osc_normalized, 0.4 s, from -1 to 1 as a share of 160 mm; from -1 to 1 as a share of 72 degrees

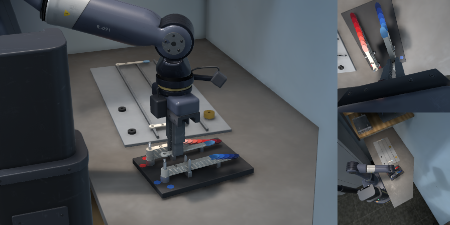R -45 -276 867, 0 0 -100, -99 -14 0, 11. Base. Camera -954 25 1402, 86 -27 -43, -31 -95 -1

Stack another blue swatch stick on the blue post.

[-0.001, -0.002, -0.021, 0.000, -0.001, -0.008, 1.00, 0.000, 0.000, 0.000]
